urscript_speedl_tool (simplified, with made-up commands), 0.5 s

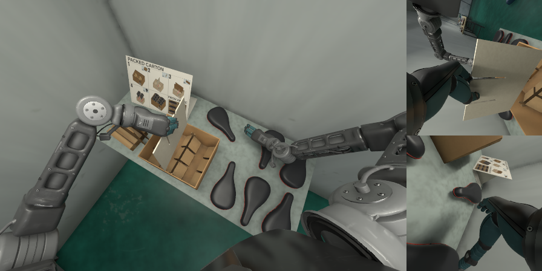R 305 774 316, 31 78 54, -87 0 50, 96, tips 15 -26 115, 21 120 115, 4 120 117, -13 121 113. L -114 477 236, 33 79 51, -88 6 48, 0, tips 15 -38 124, 20 -54 125, 2 -52 127, -10 -40 66. Base. Head -30 68. Camera 896, 0 93 38, 100 0 0

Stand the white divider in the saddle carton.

right: speedl(in_tool([0.000, 0.000, 0.000, 0.00, 0.00, 0.00]), a=5)
right: rq_move(0)
right: set_thumb([0.000, 0.000, 0.000])
right: set_index([0.000, 0.000, 0.000])
right: set_middle([0.000, 0.000, 0.000])
right: set_ring([0.000, 0.000, 0.000])
left: speedl(in_tool([0.000, -0.010, 0.004, 0.03, 0.00, 0.04]), a=5)
left: rq_move(254)
left: set_thumb([0.000, 0.000, 0.000])
left: set_index([0.000, 0.000, 0.000])
left: set_middle([0.000, 0.000, 0.000])
left: set_ring([0.000, 0.000, 0.000])
set_base([0.000, 0.000, 0.000])
set_head([0.00, 0.00])
